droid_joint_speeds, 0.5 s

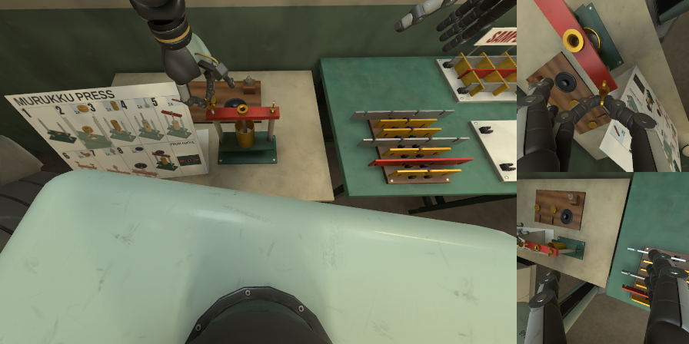R joints 151 53 -126 103 -71 45 -149, 515 -253 1145, 15 38 -91, 42 -86 -29, 126, tips 0 -75 145, 23 74 147, 0 74 147, -23 74 147. L joints 139 44 -116 132 -72 29 148, 408 188 1011, 6 -3 -100, -89 46 -7, 0, tips 0 9 145, 23 -78 145, 0 -8 146, -23 -77 145. Torso joints 647. Base. Head 9 69. Camera 109 8 1347, 35 5 -93, 15 -99 0

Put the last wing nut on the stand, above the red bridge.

[0.00, 0.00, 0.00, 0.00, 0.00, 0.00, 0.00, 0.00, 0.000, 0.000, 0.000, 0.000, 0.000, 0.000, 0.000, 0.000, 0.000, 0.000, 0.000, 0.000, -0.04, 0.00, -0.01, 0.02, 0.02, -0.06, 0.04, 1.00, 0.000, 0.000, 0.000, 0.000, 0.000, 0.000, 0.000, 0.000, 0.000, 0.000, 0.000, 0.000, 0.000, 0.000, 0.000, 0.000, 0.00, 0.00]
